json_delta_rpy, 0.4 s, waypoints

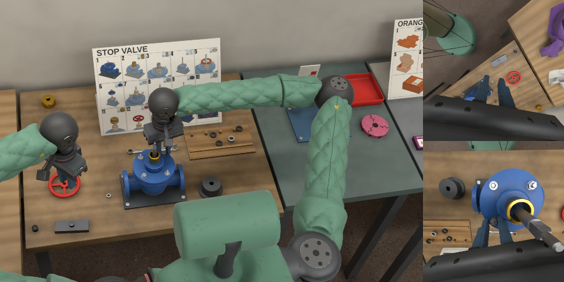R 613 -17 927, -7 -1 -100, -14 99 0, 20. L 458 283 1093, 0 0 -100, 81 59 0, 20. Base. Camera -459 309 2437, 56 -25 -79, -29 -95 10

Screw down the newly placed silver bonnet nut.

{"right": {"position": {"x": 0.2, "y": -0.2, "z": -0.7}, "rotation": {"roll": 0.3, "pitch": 0.0, "yaw": -9.1}, "grip": 0.08}, "left": {"position": {"x": 0.0, "y": 0.2, "z": -0.1}}}
